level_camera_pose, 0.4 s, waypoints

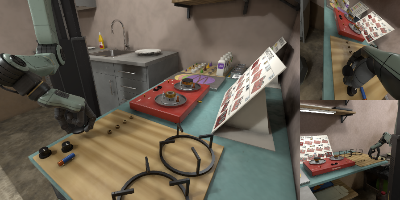R -276 320 465, 0 100 0, 96 0 29, 40, tips 19 26 148, 31 86 150, 8 84 149, -13 52 67. Base. Camera 373, -2 43 90, 100 4 0
R431580366500600500596500529040t500500500i500500500m500500500r500500500 B500500500

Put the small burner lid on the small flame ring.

R462572383499600500586500550026t501514497i499491498m500494498
